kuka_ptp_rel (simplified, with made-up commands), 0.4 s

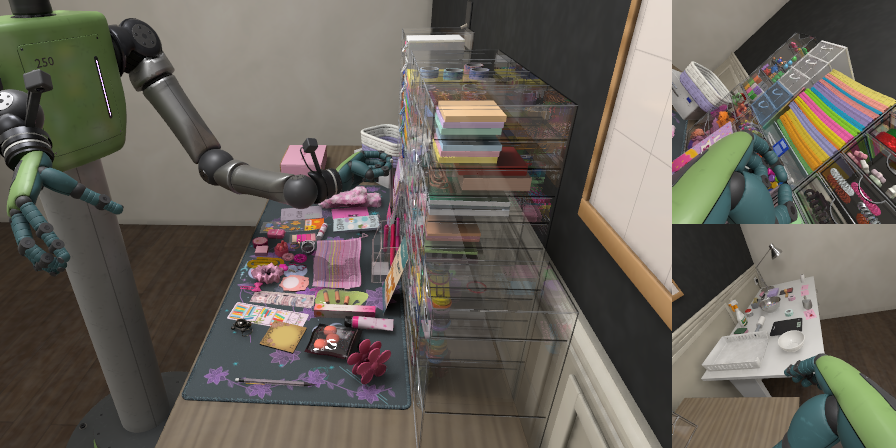R joints 39 58 -36 139 21 -106 141, 500 -294 345, 72 25 -65, 25 -96 -10, 96, tips 15 -12 123, 21 106 124, 4 106 125, -13 107 122, -28 104 102. L joints 31 4 -20 71 101 73 -12, 712 305 258, 95 32 2, 32 -94 -11, 0, tips 18 -36 106, 19 -54 108, 6 -45 64, -10 -42 57, -22 -41 52. Camera 1064 -628 655, -42 77 -48, 89 46 -2

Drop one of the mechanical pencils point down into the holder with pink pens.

L: PTP_REL {A1 0.66, A2 -0.94, A3 -0.19, A4 -3.43, A5 -0.82, A6 0.02, A7 2.64}
